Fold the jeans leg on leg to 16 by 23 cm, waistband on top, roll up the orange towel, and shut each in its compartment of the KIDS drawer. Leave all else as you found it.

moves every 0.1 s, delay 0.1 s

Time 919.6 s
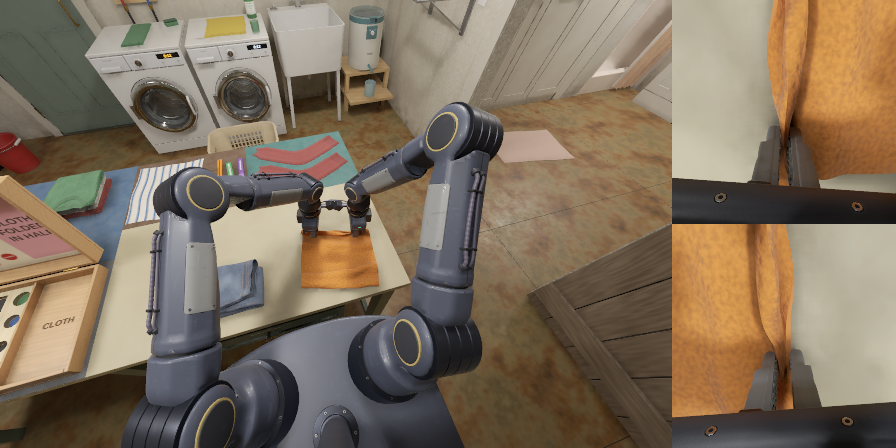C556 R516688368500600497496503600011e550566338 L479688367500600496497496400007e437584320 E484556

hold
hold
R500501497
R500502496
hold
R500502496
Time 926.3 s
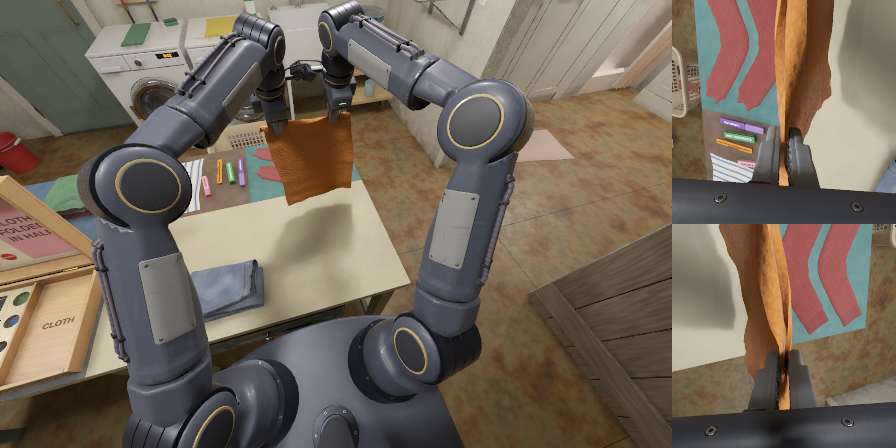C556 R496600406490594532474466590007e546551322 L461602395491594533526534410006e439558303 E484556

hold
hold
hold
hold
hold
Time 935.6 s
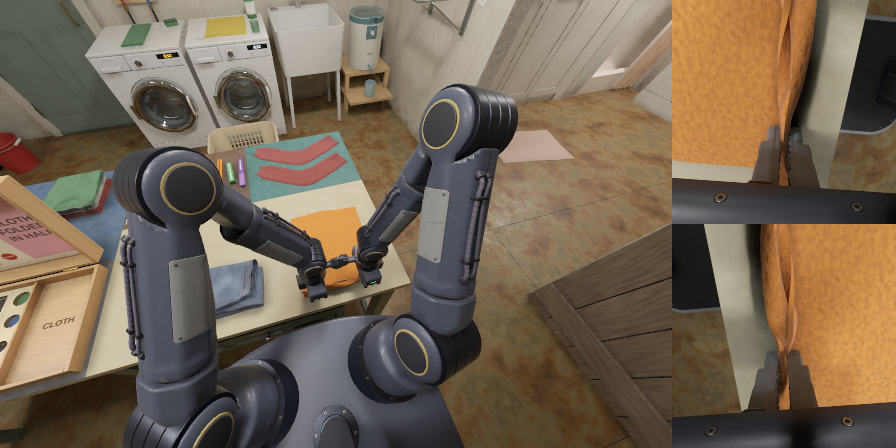C556 R520687325500600500472500596008e542553326 L484687315500600500528500404006e448559305 E484556

hold
hold
hold
R500499499500500500500
hold
hold
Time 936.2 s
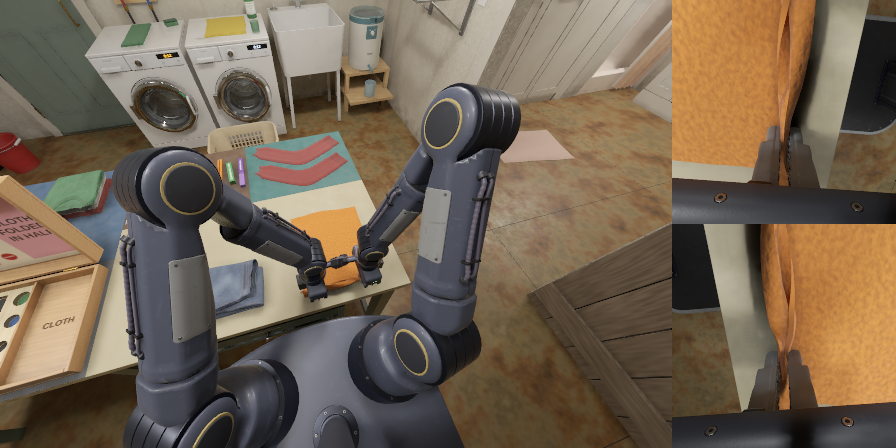C556 R520686325499600501472499596007e542552325 L484687315500600500528500404006e448559304 E484556

hold
R500501499500500500516 L500500499500500500518
hold
hold
hold
hold
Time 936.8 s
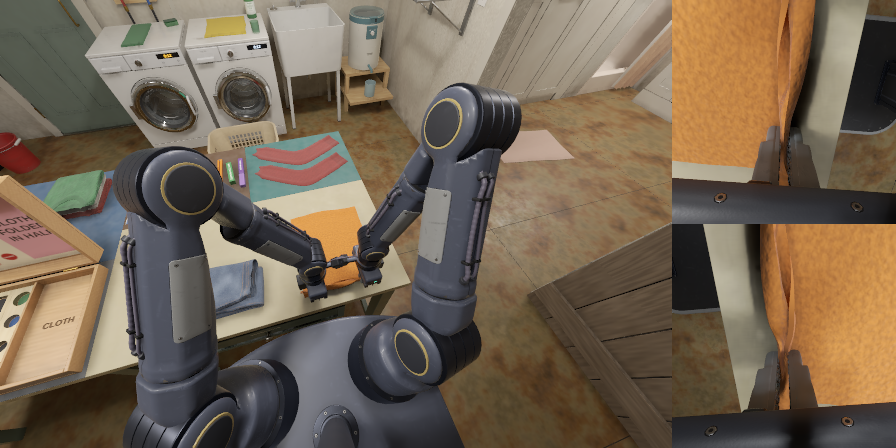C556 R520686325499600501472499596007e542552325 L484687315500600500528500404006e448559305 E484556

L499499499
hold
hold
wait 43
R499500499500500499500 L500500500
R499502499499500499500 L499500501
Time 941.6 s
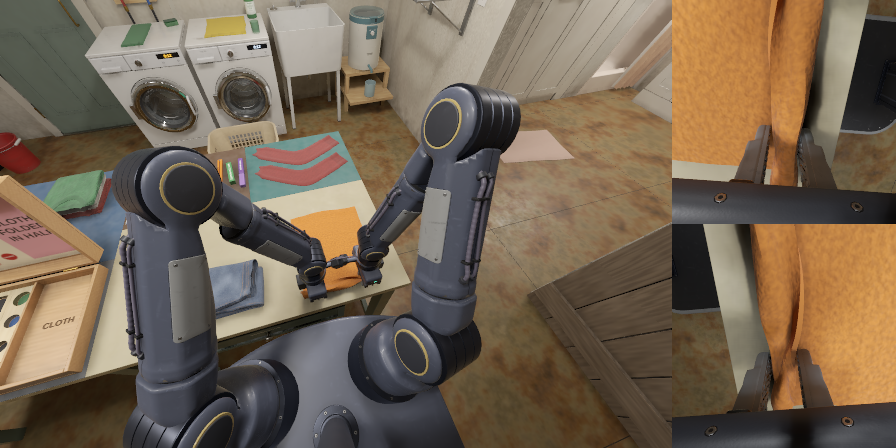C556 R520686325499600501472499596024e542552325 L484687315500600499528499404024e448559304 E484556

R498503500 L499499502
R498502502 L499499504
R498500503 L499499504
R498499503500501499500 L498500502501500499500
hold
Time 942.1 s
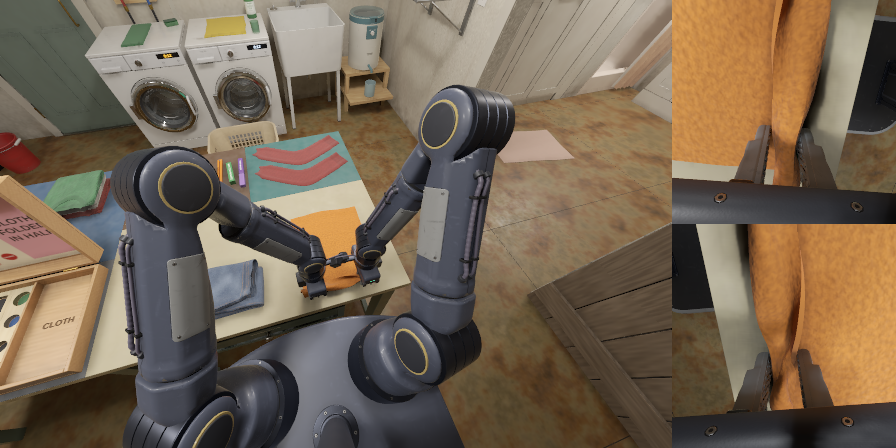C556 R519687326500600500472500596024e542554327 L483687317500600499528500404024e447560305 E484556

R499500500500500500500 L499499500500500500500
R500500499
L500500499
R500500499500500500516 L500500499500500500516
R500499500
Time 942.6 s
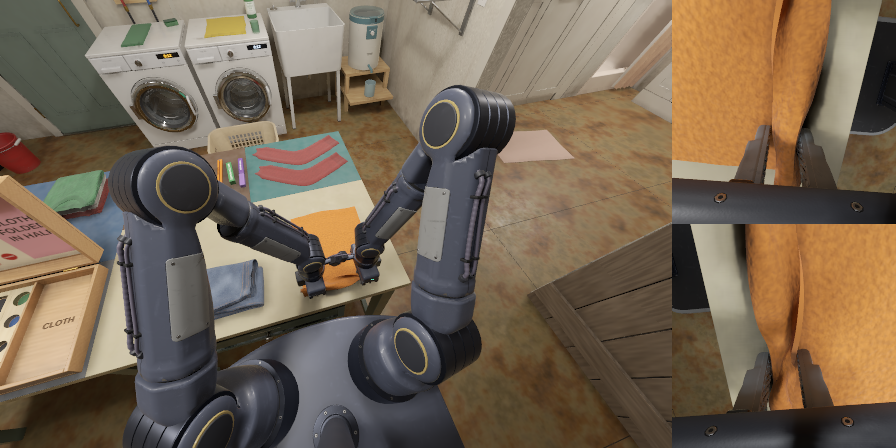C556 R519687327500600499472501596024e542554327 L483687318500600500528500404024e446560305 E484556

R500498501 L500499501
R499497503501500500500 L500498503
R499496504 L500497504
R499495504 L499496504501500500500
R499494503 L499495504
